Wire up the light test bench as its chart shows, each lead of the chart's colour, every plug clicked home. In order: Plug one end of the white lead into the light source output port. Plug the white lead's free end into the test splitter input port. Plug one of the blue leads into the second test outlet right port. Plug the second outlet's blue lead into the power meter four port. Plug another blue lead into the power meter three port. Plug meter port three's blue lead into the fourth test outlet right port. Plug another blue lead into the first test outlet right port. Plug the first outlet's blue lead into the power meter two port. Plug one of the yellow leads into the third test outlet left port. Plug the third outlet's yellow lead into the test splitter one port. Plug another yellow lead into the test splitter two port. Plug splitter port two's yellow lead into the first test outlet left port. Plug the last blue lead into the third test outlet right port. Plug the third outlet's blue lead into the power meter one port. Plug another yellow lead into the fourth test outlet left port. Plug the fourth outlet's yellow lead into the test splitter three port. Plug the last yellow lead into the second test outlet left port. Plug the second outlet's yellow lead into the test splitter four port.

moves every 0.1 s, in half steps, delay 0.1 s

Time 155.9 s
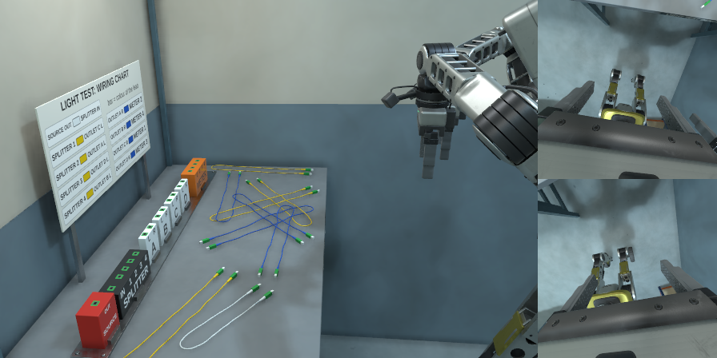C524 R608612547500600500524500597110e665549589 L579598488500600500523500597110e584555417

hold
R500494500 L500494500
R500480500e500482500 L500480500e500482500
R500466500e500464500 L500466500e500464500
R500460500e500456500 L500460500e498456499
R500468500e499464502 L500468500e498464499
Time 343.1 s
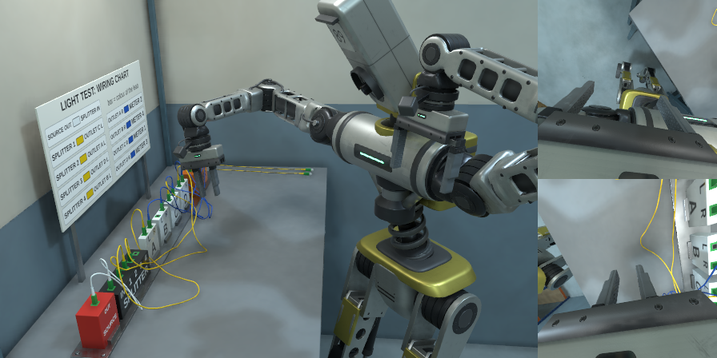C524 R457642554516598485404519520030e498589614 L564589452490600500450495586110e607556393

R565520598536528477500
R564522600535526474500
R563522601532526472500
R562524603529526473500
R562524603527526473500
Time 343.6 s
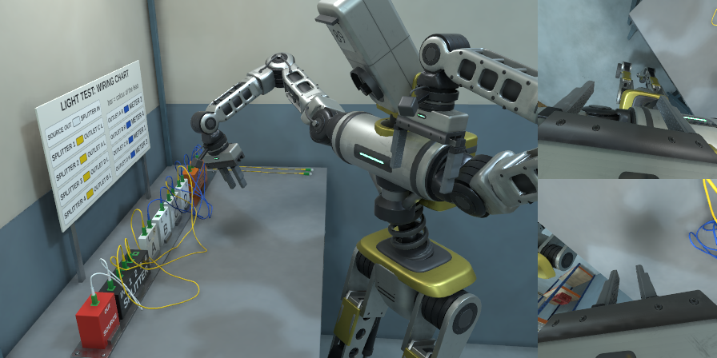C524 R476648583540591511421528554030e507570614 L564589451490600500450495586110e607556393

R561524605525526472500
R559524606523524471500
R559526606521524472500
R559526606520524474500
R559526606517524475500
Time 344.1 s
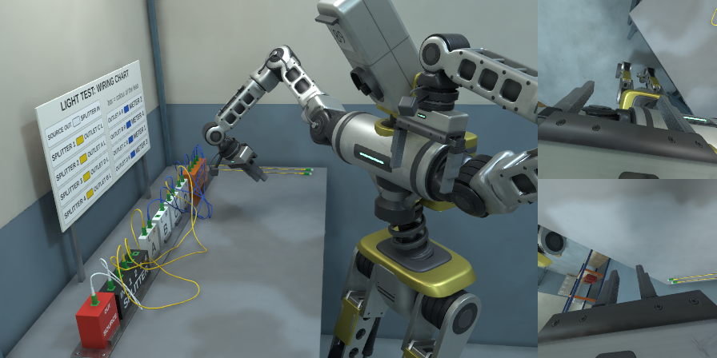C524 R493654611565574516445532577030e509565613 L564589451490600500450495586110e607556393

R558526608516522474500
R558526608515520476500
R556526607513520480500
R556526607514520482500
R556528607514518487500
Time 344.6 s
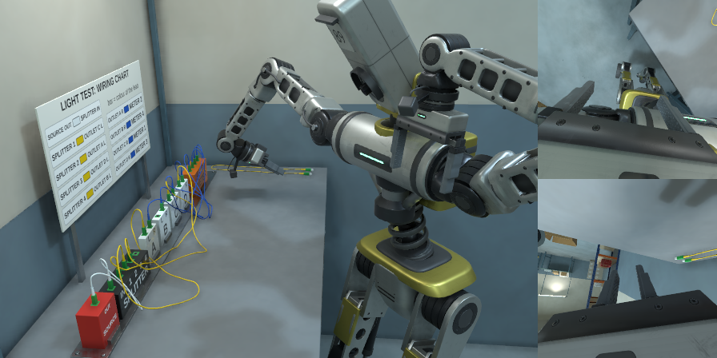C524 R508661640582556509470530590030e504573614 L564589451490600500450495586110e607556393

R556526607514516488500
R554526606516514494500
R554526606520510498500
R552526601522504505500
R549526593523500512500
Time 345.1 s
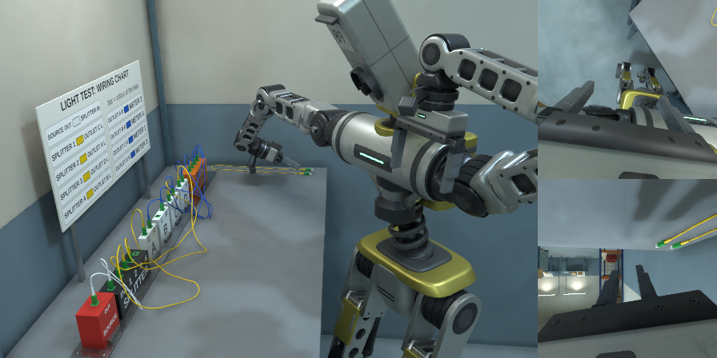C524 R524667669587549505485517597030e500592616 L564589451490600500450495586110e607556393

R539524580521496516500
R528522560515492515500
R517518536510494513500
R510514517506496507500
R504510506
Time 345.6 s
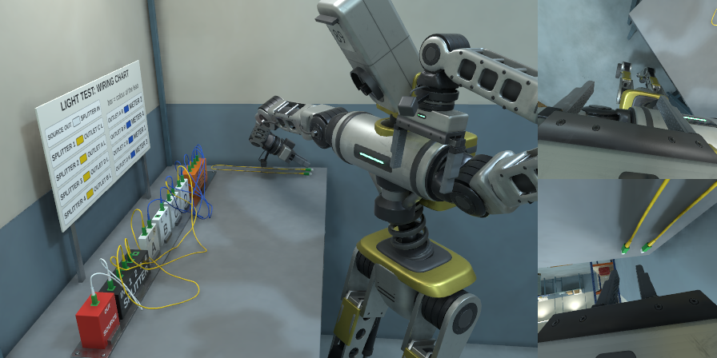C524 R532671684581556515481501598030e502602616 L564589451490600500450495586110e607556393

hold
hold
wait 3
R497518501500500500497
R496536500499500502500
R497540501
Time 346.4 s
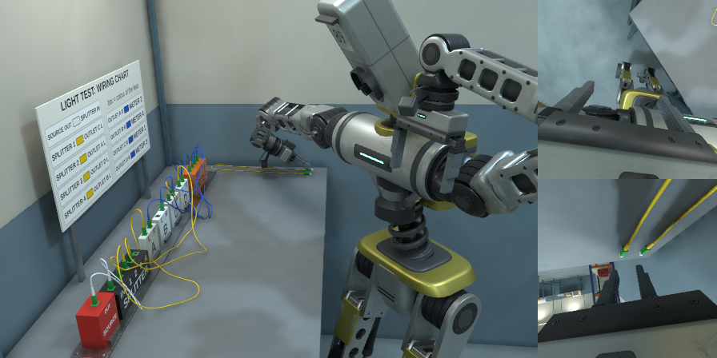C524 R532673685580557517480500598027e502605616 L564589451490600500450495586110e607556393

R497530501
R500520500
R500510500500500500473
hold
hold
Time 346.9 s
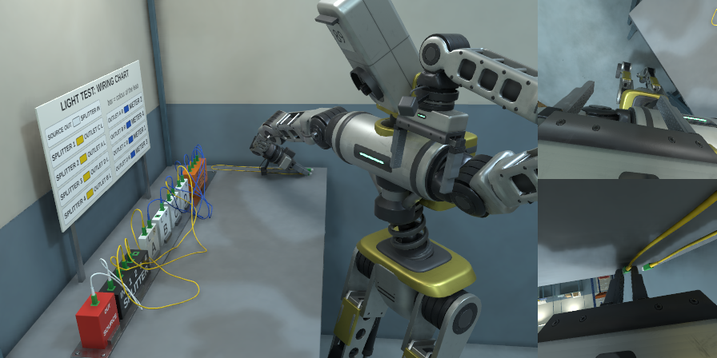C524 R532680685580558516480500598007e505614616 L564589451490600500450495586110e607556393

hold
R500500500
R500490500e499478506
R500474496501502498500
R491458476508508492500
R479454447513520486500
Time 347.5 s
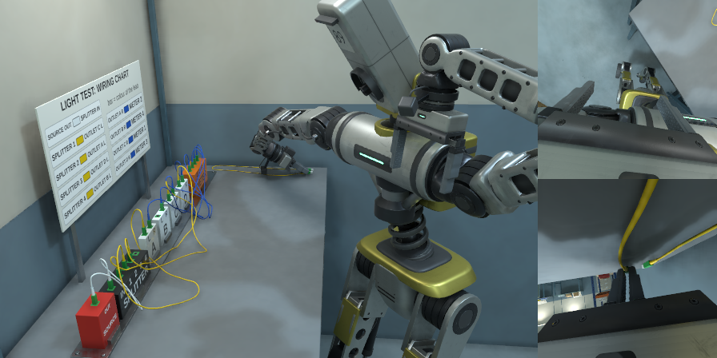C524 R532678685580557516480500598008e505610616 L564589452490600500450495586110e607556393

R470456419518530479500
R461460403518534477500
R455462393518532484500
R450462389515530491500
R446464387512526497500
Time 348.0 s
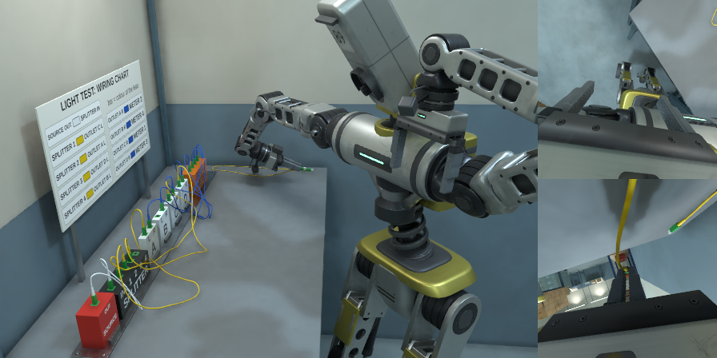C524 R523667664590543503503486599008e500596615 L564589452490600500450495586110e607556393

R444466388510524502500
R442466388508520508500
R439466389508518512500
R435466389509516515500
R432466390507516518500
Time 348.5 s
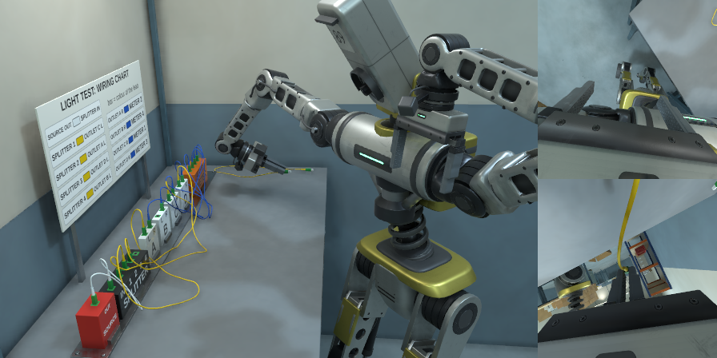C524 R507658634588547491522477595008e501579614 L564589451490600500450495586110e607556393

R430468391506514522500
R428468395508512523500e507464490
R425470396510512526500
R422472399511512529500
R418472401510512533500
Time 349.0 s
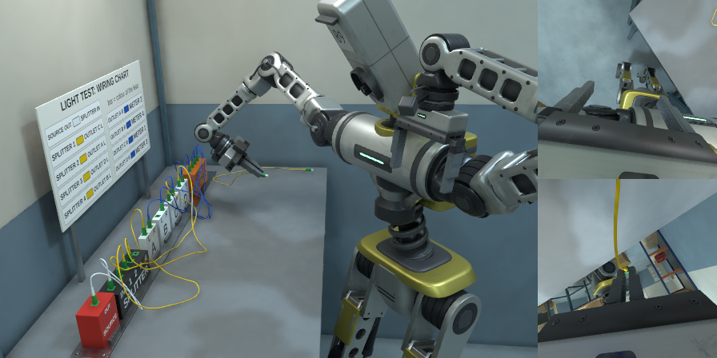C524 R489649606575564488537474589008e503568612 L564589451490600500450495586110e607556393

R417474405511514535500
R415476409515516537500
R413478414516516538500
R410482420517518540500
R410486426521522542500
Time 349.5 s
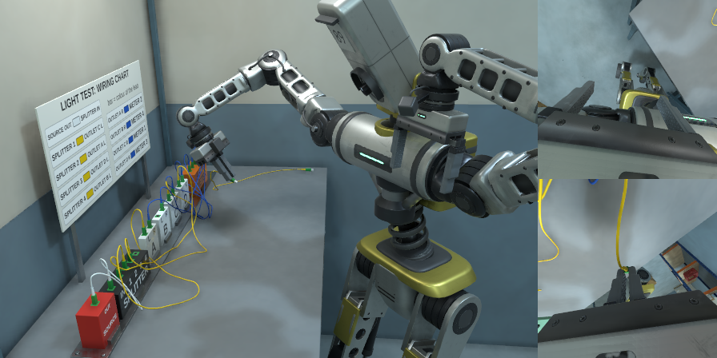C524 R466641582550586492554477581008e502567610 L564589451490600500450495586110e607556393

R413490434524524541500
R415494444526526540500
R420500452527530538500
R423504460530534537500
R425510467533540534500
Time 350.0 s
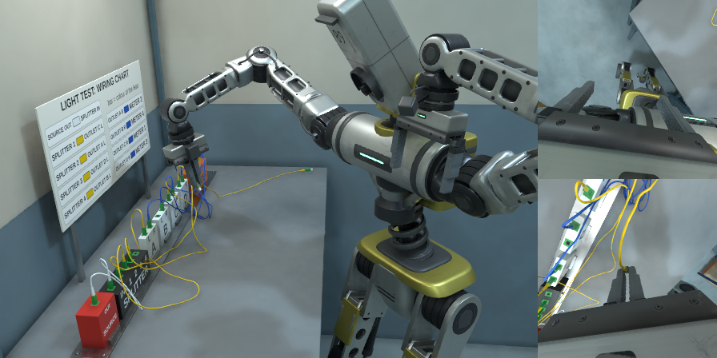C524 R444638566515599508577483561008e492561600 L564589451490600500450495586110e607556393

R427514473536546533500
R433522480539550530500e442490397
R439526489539552526500e437526409
R444534498538554519500e438556423
R451538503533552514500e442572433
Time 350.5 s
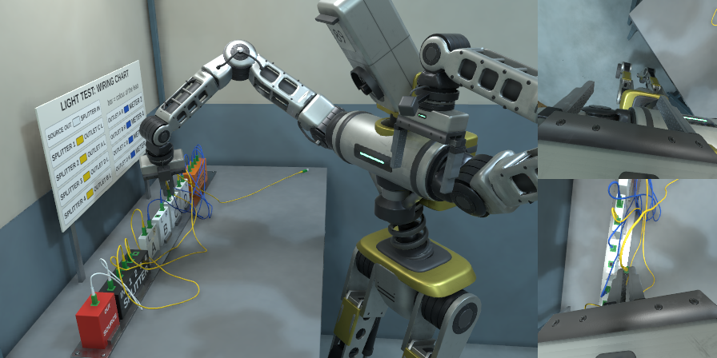C524 R426642559498592540598493519008e478557574 L564589451490599500450495586110e607556393

R463540506525540508500e456570450
R476538509514524504500
R487528510506512502500
R493514506
hold
